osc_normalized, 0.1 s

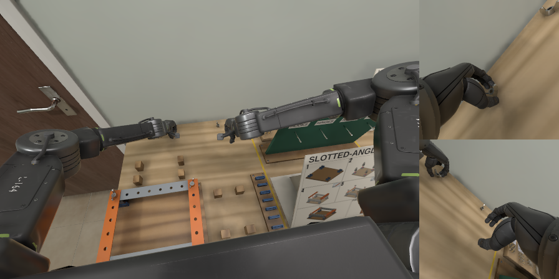R 483 -147 141, 0 0 -100, 100 0 0, 36, tips 12 15 104, 20 64 105, 5 64 105, -8 34 55, -18 33 50. L 631 97 14, 7 -2 -100, -97 24 -7, 25, tips 12 -20 105, 20 -57 106, 5 -58 105, -9 -34 56, -18 -33 50. Base. Head -9 54. Camera 125 -11 644, 57 -9 -81, -15 -99 0

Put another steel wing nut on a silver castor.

[0.000, 0.000, 0.000, 0.000, 0.000, 0.000, 0.11, 0.000, 0.000, 0.000, 0.000, 0.000, 0.000, 0.000, 0.000, 0.000, 0.000, 0.000, 0.000, 0.000, 0.000, 0.000, 0.000, 0.000, 0.000, 0.000, 0.000, 0.000, 0.66, 0.000, -0.012, -0.005, -0.006, -0.013, -0.005, 0.000, -0.024, 0.001, 0.000, 0.000, -0.006, 0.000, 0.000, 0.000, 0.000, 0.000, 0.000, 0.000, 0.000]
